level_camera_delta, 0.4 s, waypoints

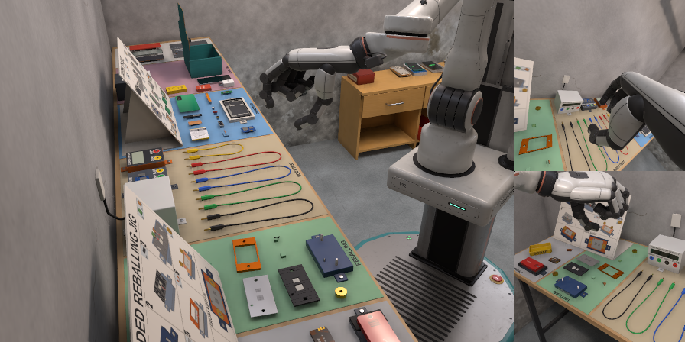R 40 428 918, -45 89 -3, -81 -40 43, 35, tips 22 27 169, 22 105 164, 9 62 106, -14 57 94, -30 56 84. Base. Camera 721, -2 53 85, 100 4 0

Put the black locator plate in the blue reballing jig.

R518526487512463492488t500510497i502491498m500500493r500501495l500501495 B500500500
